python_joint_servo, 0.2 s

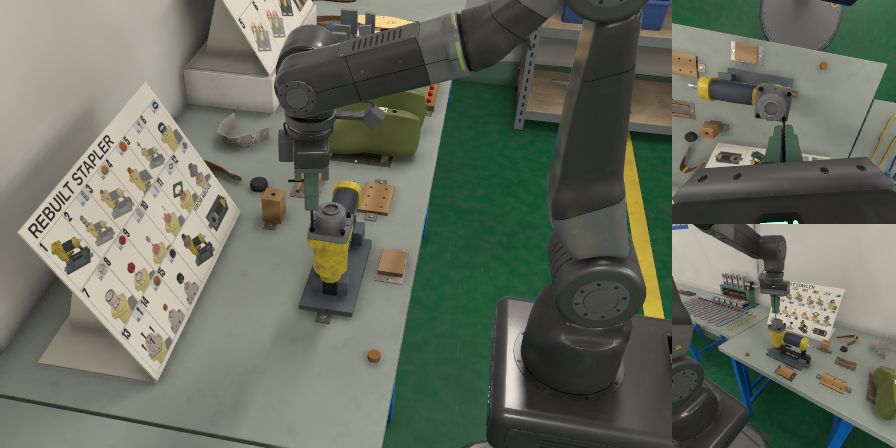R joints -4 18 92 0 70 170, 470 -35 1017, 0 0 -100, -25 97 0, 3. Torso joints 403. Base. Camera 261 821 1673, 15 -77 -62, -98 -20 1
arm.servo_j([-0.077, 0.307, 1.606, -0.004, 1.226, 2.970])
arm.gripper.move(0.003)
torso.move(0.403)
base.move(0.000, 0.000, 0.000)

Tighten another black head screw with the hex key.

arm.servo_j([-0.071, 0.306, 1.603, 0.005, 1.229, 2.936])
arm.gripper.move(0.000)
